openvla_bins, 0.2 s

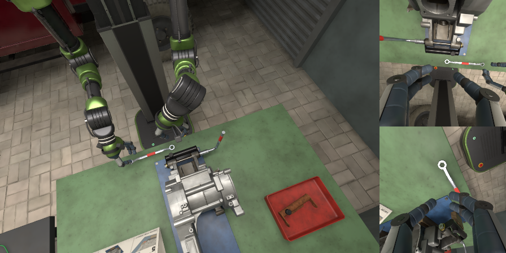R -266 135 822, 32 47 82, 11 -88 46, 24, tips 0 -21 145, 12 20 147, -12 20 147. L -59 28 690, 5 44 90, -94 32 -10, 40, tips 0 29 146, 12 -28 147, -12 -28 147. Base. Camera 1682, -5 -44 -90

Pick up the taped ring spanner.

147 124 146 131 95 108 49 128 128 128 128 128 128 128 128 128 128 128 128 128 128 128 81 128 128 128 128 128 128 128 128 128 128 128 128
